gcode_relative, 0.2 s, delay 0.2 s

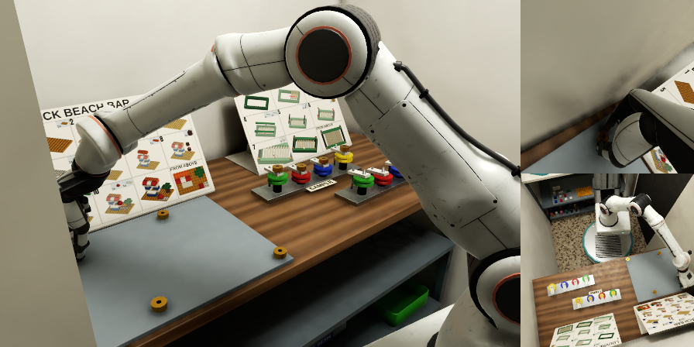R 639 511 853, 1 1 -100, 77 63 1, 9, tips 21 43 176, 22 85 178, 9 62 97, -14 57 87, -30 57 78. Base. Camera -155 471 1330, 81 -41 -41, -45 -89 -1

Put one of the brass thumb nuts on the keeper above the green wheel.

G91 G1 X-0.6 Y-0.9 Z13.6 A0.0 B0.0 C0.0 S0.0
M100 (middle) 0.1 0.3 -2.3
M100 (ring) 0.1 0.6 -2.4
M100 (little) -0.5 0.8 -2.0
